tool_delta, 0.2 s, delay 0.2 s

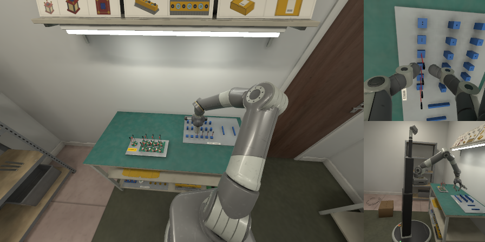R 121 756 651, 1 99 16, 7 -17 98, 14, tips 0 -20 176, 30 121 160, 0 18 178, -30 125 157. Base. Head -7 46. Camera 896, 0 72 70, 100 0 0

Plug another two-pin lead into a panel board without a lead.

R487503506500500500501t500500500i500504496m500500500r500500500 B500500500
